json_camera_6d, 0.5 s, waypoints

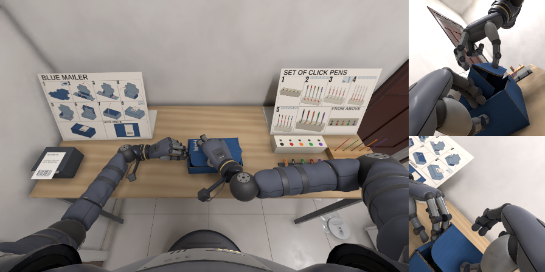R 1 60 619, -24 11 96, -38 -92 1, 52, tips 15 13 125, 24 80 125, 7 80 126, -10 40 66, -21 39 59. L -82 83 691, 80 28 53, -59 51 62, 16, tips 15 -31 124, 24 -61 124, 8 -63 125, -10 -40 66, -21 -39 59. Base. Head 0 54. Camera 672, 0 -58 -81
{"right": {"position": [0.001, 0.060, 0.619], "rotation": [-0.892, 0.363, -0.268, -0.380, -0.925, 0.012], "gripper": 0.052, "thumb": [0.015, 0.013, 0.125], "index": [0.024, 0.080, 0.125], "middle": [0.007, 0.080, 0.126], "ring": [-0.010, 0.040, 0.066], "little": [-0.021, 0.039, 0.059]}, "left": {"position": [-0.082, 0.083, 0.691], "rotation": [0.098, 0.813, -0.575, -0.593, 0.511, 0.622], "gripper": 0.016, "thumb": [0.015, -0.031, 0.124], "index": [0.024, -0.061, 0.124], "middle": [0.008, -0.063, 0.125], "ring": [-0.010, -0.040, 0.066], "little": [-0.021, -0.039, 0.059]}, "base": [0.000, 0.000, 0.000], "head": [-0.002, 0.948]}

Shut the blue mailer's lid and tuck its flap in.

{"right": {"position": [0.000, 0.052, 0.629], "rotation": [-0.895, 0.362, -0.261, -0.357, -0.932, -0.069], "gripper": 0.048, "thumb": [0.015, 0.018, 0.124], "index": [0.023, 0.080, 0.125], "middle": [0.007, 0.080, 0.126], "ring": [-0.010, 0.040, 0.066], "little": [-0.021, 0.039, 0.059]}, "left": {"position": [-0.082, 0.092, 0.700], "rotation": [0.096, 0.806, -0.584, -0.614, 0.509, 0.603], "gripper": 0.001, "thumb": [0.015, -0.032, 0.125], "index": [0.023, -0.057, 0.123], "middle": [0.005, -0.044, 0.117], "ring": [-0.010, -0.040, 0.066], "little": [-0.021, -0.039, 0.060]}, "base": [0.000, 0.000, 0.000], "head": [-0.002, 0.948]}
